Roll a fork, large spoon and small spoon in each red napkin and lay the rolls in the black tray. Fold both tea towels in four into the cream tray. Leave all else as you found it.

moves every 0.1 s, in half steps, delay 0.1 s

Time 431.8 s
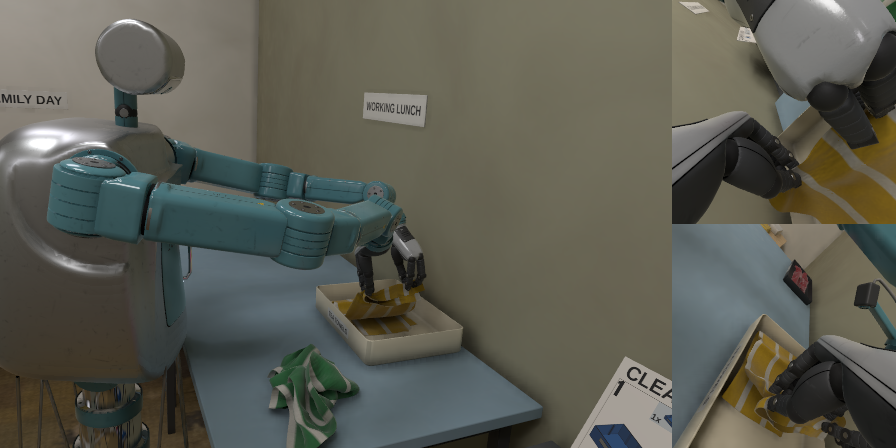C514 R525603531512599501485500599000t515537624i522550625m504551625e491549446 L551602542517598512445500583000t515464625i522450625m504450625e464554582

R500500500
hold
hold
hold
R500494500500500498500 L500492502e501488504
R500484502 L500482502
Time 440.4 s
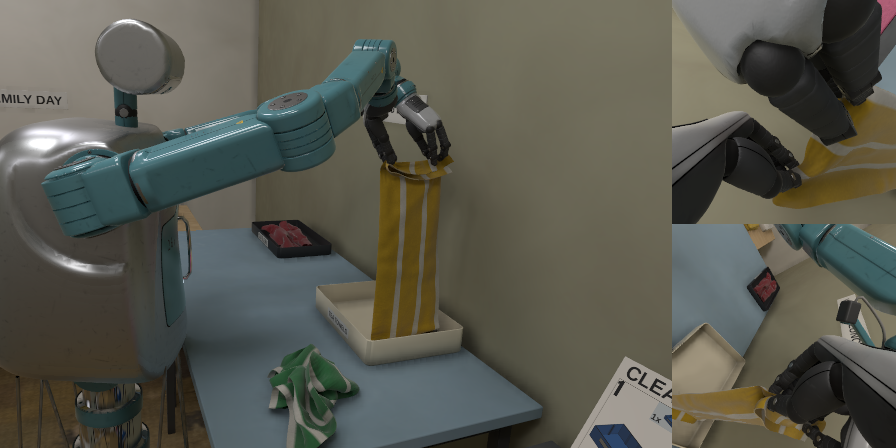C514 R530528520540591506485500599000t515537624i522550625m504551625e489510434 L556528531541588525448500585000t516464625i522450625m504450625e469514569

R487536530499500504500 L487536532497498506500
R487538530499500504500 L487536532497500504500
R487536532499502504500 L489538533497500506500
R487536532499502504500 L489536533497498506500
R487536532499502504500 L487536532497498506500
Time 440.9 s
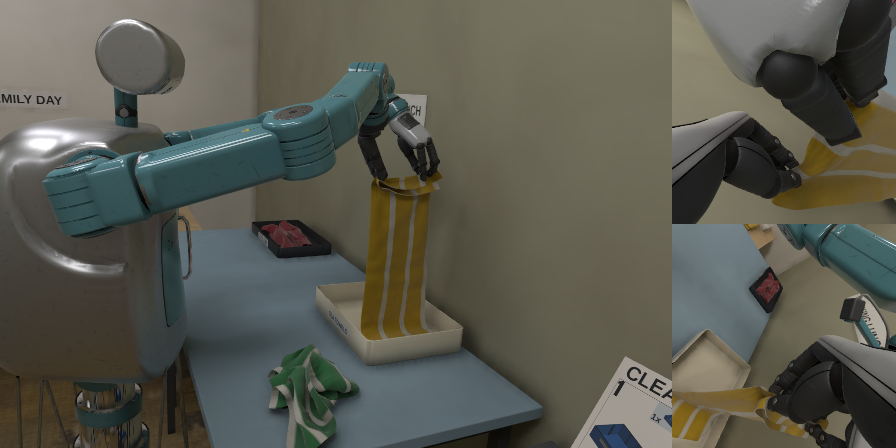C514 R526539530536593504487501599000t515537624i522550625m504551625e490515441 L552539540536590523447500585000t516464625i522450625m504450625e466522581

R489536531501500504500 L487536532497498504500
R487536530501500504500 L487536532497500504500
R489536533500502502500 L489536533497500504500
R487534534500502502500 L489534533497500504500
R487534534500502502500e496506528 L487534534497498504500
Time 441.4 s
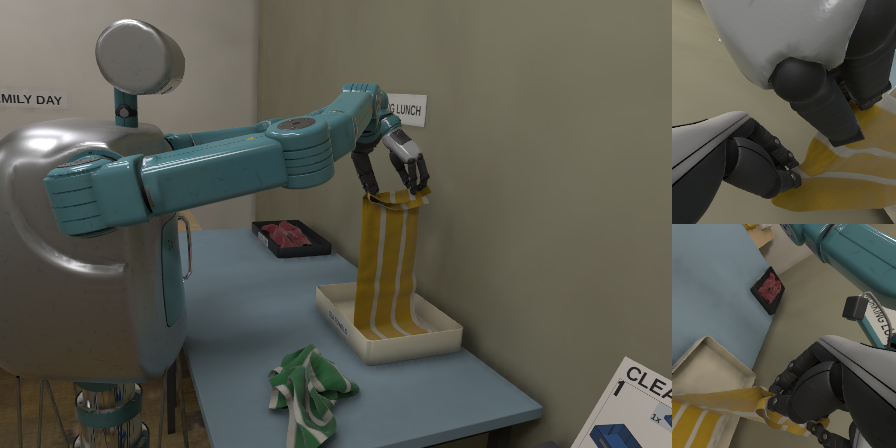C514 R523547537534594504488500599000t515537624i522550625m504551625e490518446 L549547547534592521446500584000t516464625i522450625m504450625e463527588

R487534532500502502500e494500525 L487534534497498504500
R487534532500502502500e492494525 L487534532497498506500
R487536532500502502500 L489534533
R489534533500502502500 L489536535497500504500
R487536532502502502500 L489536535497500504500
